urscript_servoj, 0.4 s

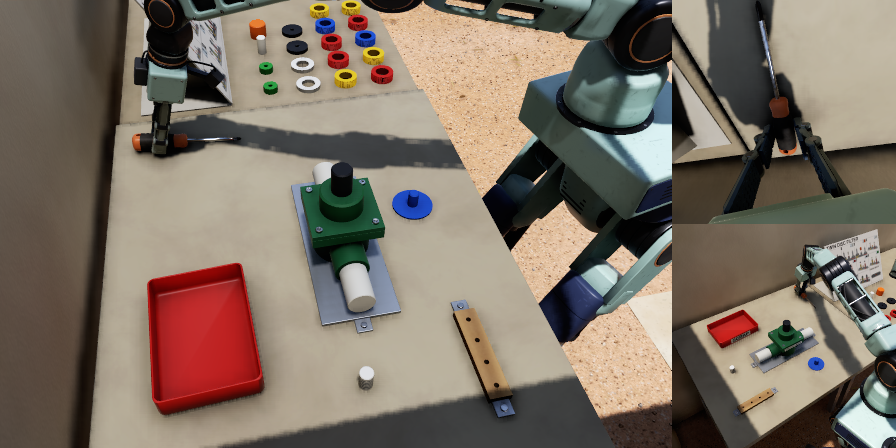R joints 20 73 -31 44 35 51 146, 688 -398 29, 26 -17 -95, 19 97 -12, 35. Torso joints 346. Base. Camera 726 516 717, -27 -62 -74, -92 40 1
servoj([0.3517, 1.2800, -0.5338, 0.7645, 0.6153, 0.8935, 2.5479])
rq_move(191)
set_torso([0.346])
set_base([0.000, 0.000, 0.0000])

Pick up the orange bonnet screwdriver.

servoj([0.3502, 1.2687, -0.5355, 0.7689, 0.6132, 0.9009, 2.5478])
rq_move(210)
